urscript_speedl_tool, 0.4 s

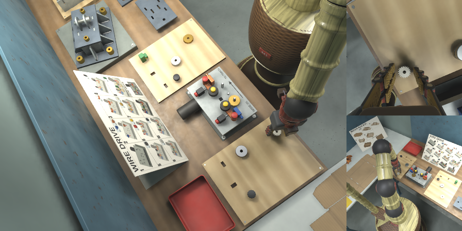R 225 986 250, 0 100 0, -99 0 -17, 47. Camera 1007, -15 94 31, 99 15 0

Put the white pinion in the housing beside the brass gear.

speedl(in_tool([0.000, 0.000, 0.000, 0.00, 0.00, 0.00]), a=5)
rq_move(219)
